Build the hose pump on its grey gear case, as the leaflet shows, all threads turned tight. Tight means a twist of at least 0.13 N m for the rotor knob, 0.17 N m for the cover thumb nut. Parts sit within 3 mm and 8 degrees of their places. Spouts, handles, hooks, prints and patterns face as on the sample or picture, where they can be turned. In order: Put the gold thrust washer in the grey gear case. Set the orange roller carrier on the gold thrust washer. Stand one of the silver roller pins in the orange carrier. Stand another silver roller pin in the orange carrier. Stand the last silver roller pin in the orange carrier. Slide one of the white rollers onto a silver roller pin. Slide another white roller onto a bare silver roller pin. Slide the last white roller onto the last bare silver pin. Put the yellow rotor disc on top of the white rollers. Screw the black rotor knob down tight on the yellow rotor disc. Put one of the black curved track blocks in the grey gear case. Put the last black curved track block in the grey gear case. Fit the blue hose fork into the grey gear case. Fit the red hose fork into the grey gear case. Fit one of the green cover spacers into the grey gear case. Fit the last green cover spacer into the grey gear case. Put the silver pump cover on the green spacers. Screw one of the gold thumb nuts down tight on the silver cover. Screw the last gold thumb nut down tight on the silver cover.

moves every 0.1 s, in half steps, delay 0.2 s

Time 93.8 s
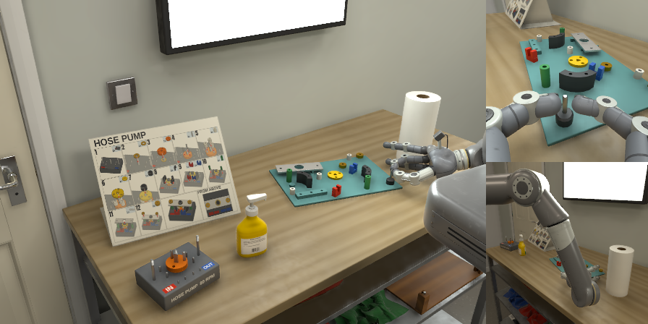C528 R607667551403524510511501599011t500481658i530621660m500516660r470620661e657563501

R500472500
R499466498
R499462498
R500462500
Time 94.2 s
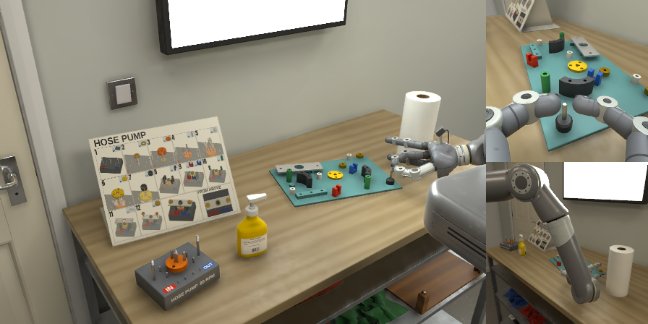C528 R607663551403524510511501599012t500481658i530625657m500516660r470624658e657560501

R500472500i500500499
R500488500
Ri500502498
hold
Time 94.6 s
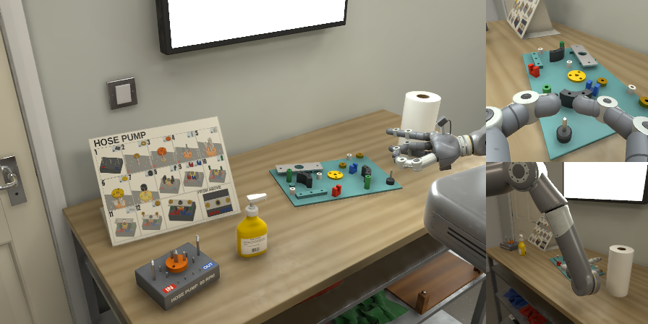C528 R607656551404524510511501599012t500481658i530623659m500516660r470624657e656552500

hold
Rt500496505m500505504
Rt500478516m500523516
Rt500451522m500550521
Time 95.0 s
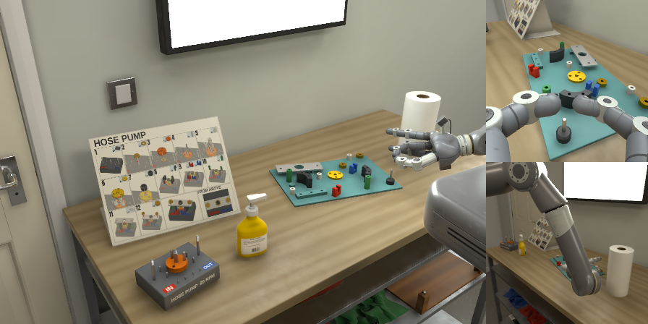C528 R607656551403524510511501599012t500481658i530623659m500517660r470624657e657552500

Rt500439514m500558513
Rt500452503m500548501
Rt500472497m500527496
Rt500484496m500512497
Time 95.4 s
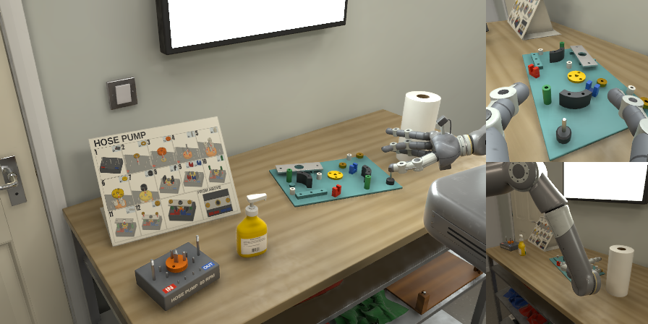C528 R607656551403524510511501599119t500430681i530623658m500572682r470624657e657552500

hold
Rt500498498i500501498m500499499
R500494500t500509499m500490500
R500484500t500510499m500488500
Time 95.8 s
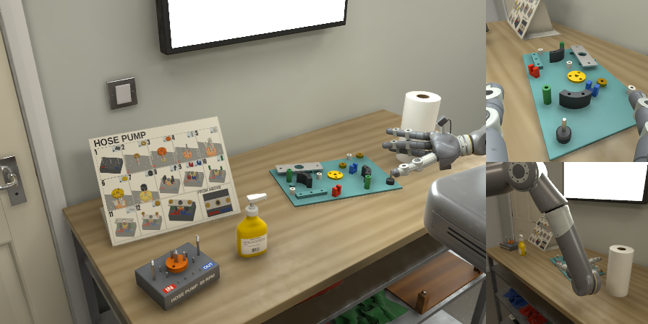C528 R607656551403524510511501599152t500408677i530623658m500590678r470624657e657552500

R499482498501500496500t500510499m500489500
R501486498499498490500t500509499m500489499
R501492498500496485500t500508500m500489500
R500496500500496484500t500507500m500488500e468468503
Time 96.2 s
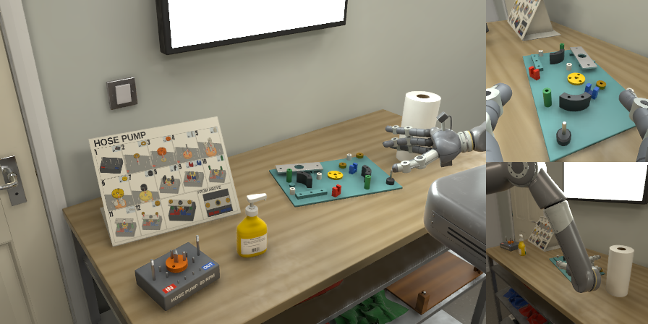C528 R608653551404526510511501599132t500420676i530619662m500576678r470624657e656549499

R498498501500498484500t500506500m500488500
R498500499499498482500t500507500m500488500
R501502498501496481500t500508500m500488500
R500498500502496483500t500509499m500488500
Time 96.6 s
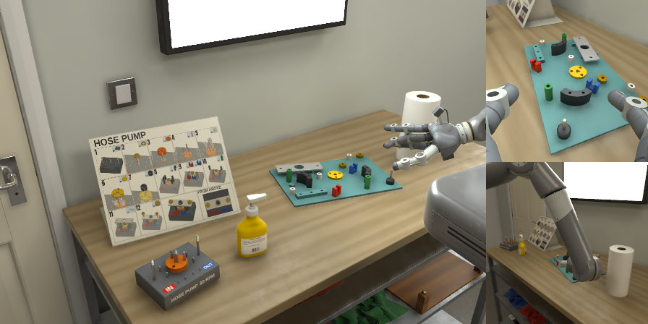C528 R608652551408538508509500600109t500429676i530619662m500560678r470624657e650542499

R500500500499498482500t500509500m500488500
R498500501499498482500t500509500m500488500
R498500499502496483500t500510500m500488500
R498498501502496483500t500510500m500488500
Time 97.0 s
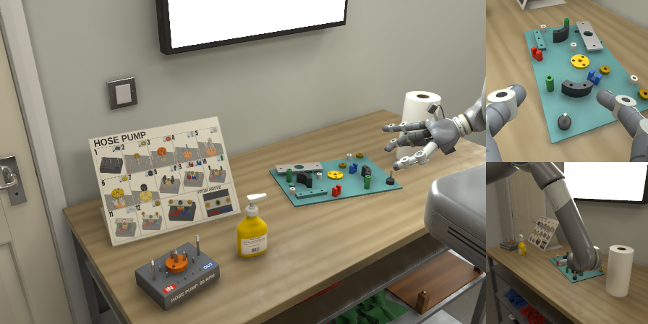C528 R608653550414550506507500600085t500438676i530619662m500546678r470624657e644536499

R498500501501498481500t500510500m500488500
R500500500501498481500t500511500m500488500
R498500499499498482500t500512500m500488500
R498500501499498482500t500512500m500490500
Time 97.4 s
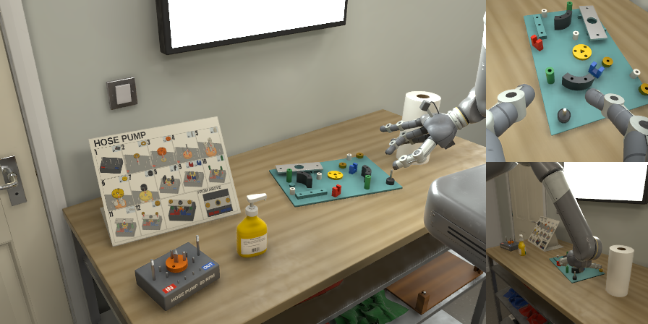C528 R608653550421561505505498600059t500449676i530619662m500531678r470624657e637530498

R498500501502496483500t500512500m500495500
R498498501502496483500t500513500m500497500
R498500499501498481500t500513500m500498500
R498500499501498481500t500513500
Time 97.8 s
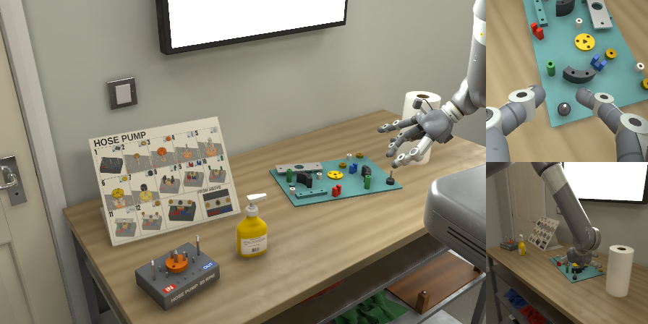C528 R608653550430571503502498600035t500463676i530619662m500521678r470624657e630525497

R498500501502498483500t500503499m500495499
R498500501502498483500t500502500m500499500
R500500500501498481500t500504499m500496499
R498500499503498481500t500511497i500502498m500487495r500496503
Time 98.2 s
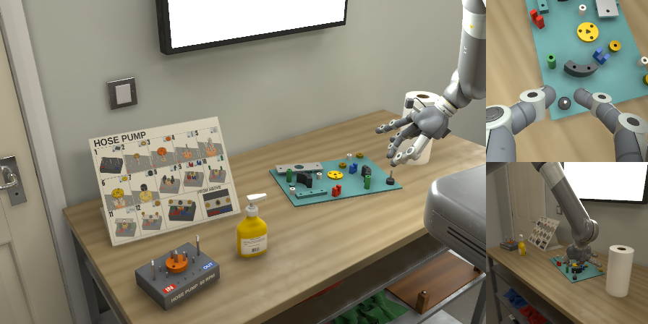C528 R608654550440580503500497600021t500474676i530619662m500518678r470624657e623521495

R498500501504498482500t500504500i500505495m500502500r500500499
R498500501502498483500
R498502501501498481500r500503498
R496500499501496481500e455492487
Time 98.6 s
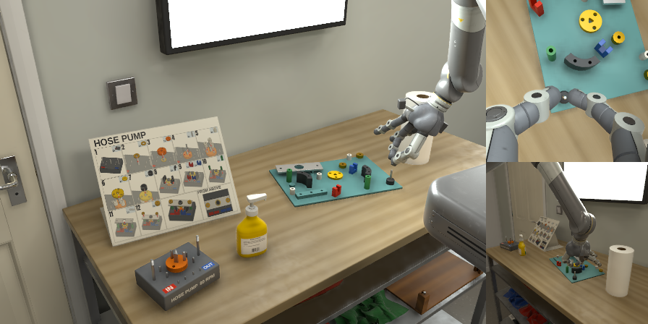C528 R608654550451587503499495600010t500480675i530618663m500513676r470622658e615517492

R498500499502496483500
R498500499504498482500
R500502500503498481500
R498502499503498481500
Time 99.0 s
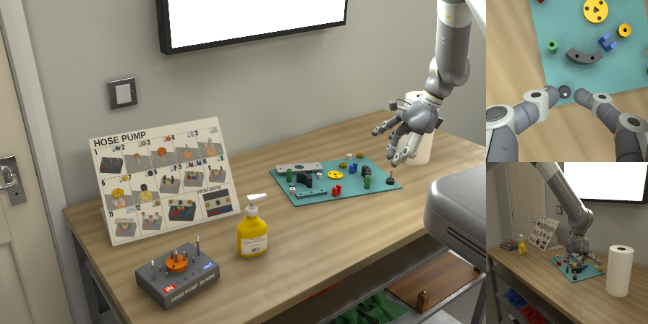C528 R607654550463593503496495600017t500478676i530619662m500519678r470625657e607516490

R498502499502498483500
R498500501502498483500
R498502501504498482500
R496502499504498482500
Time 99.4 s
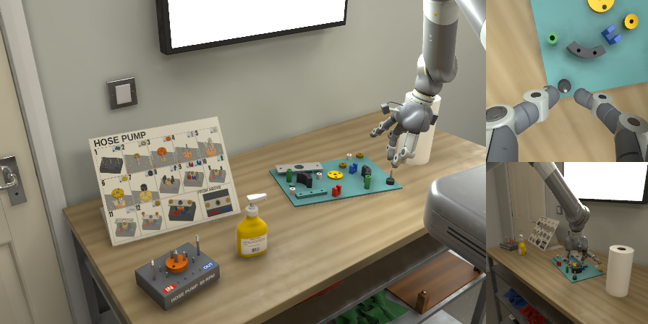C528 R607655550476597504494494600017t500478676i530619662m500519678r470625657e598514487

R498502499503500481500
R498502499503500481500
R498502499504498482500
R498502501504498482500
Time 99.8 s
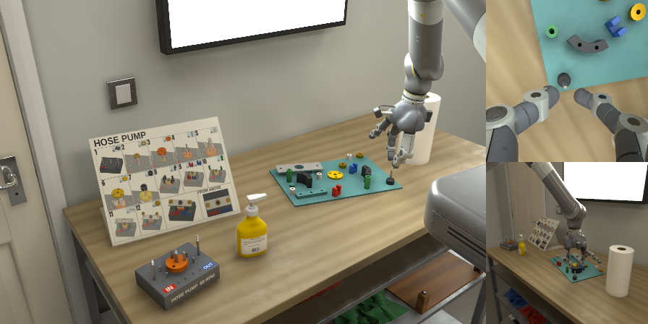C528 R607655550489599506492493599017t500478676i530619662m500519678r470625657e590514484

R498502501504498482500
R496502499504498482500
R498502499504498482500
R498504499504498482500
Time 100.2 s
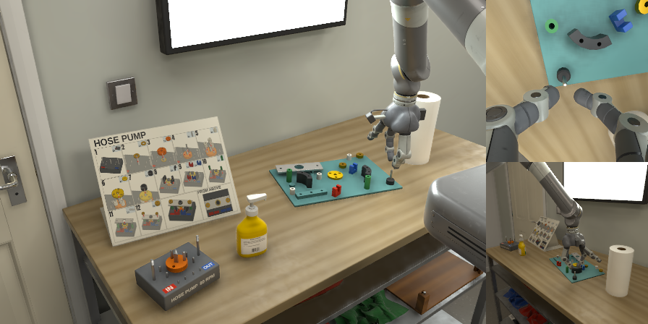C528 R607655550502600508490492599017t500478676i530619662m500519678r470625657e580516480

R500502500503500487500
R500500500
hold
hold
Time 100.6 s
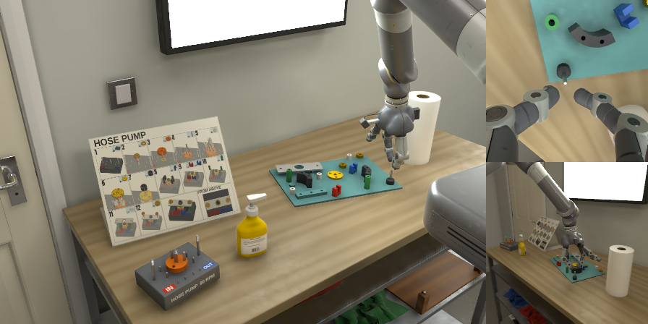C528 R607656550512599510488491599017t500478676i530619662m500519678r470625657e571519477

R500512500
R498526501
R500530500
R500528500
